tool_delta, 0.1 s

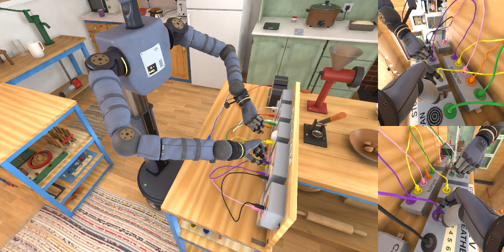R 252 657 449, 74 60 -32, 40 0 92, 0, tips 16 36 124, 17 57 125, 6 45 63, -10 43 56, -22 41 51. L 291 656 626, 76 57 -31, 38 0 92, 12, tips 15 -28 124, 15 -66 125, 6 -43 74, -10 -40 66, -22 -39 59. Base. Camera 1691, -5 70 71, 100 7 0

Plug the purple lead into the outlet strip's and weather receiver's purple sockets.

R494498508501499500500t502529486i504471485m500500500r499500500l500500501 L500500504500500500499t500500500i500500500m500500500r500500499l500500500 B500500500
